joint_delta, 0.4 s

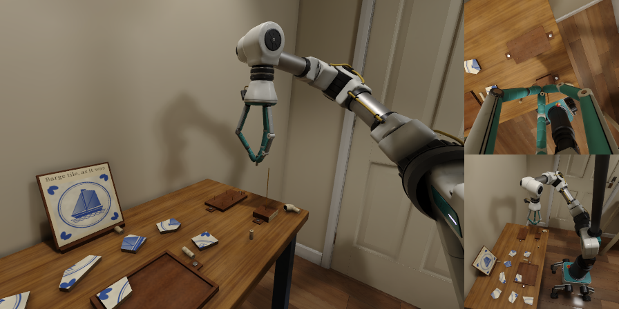R joints 152 41 -104 101 -57 99 29, 509 -118 163, 0 0 -100, -87 -50 0, 2, tips 0 -7 199, 8 4 198, -6 3 198. Torso joints 121. Camera 281 399 313, 50 -83 -24, -85 -52 3

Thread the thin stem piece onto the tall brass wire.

R531508505541535504535498t500505498i490494496m509497497
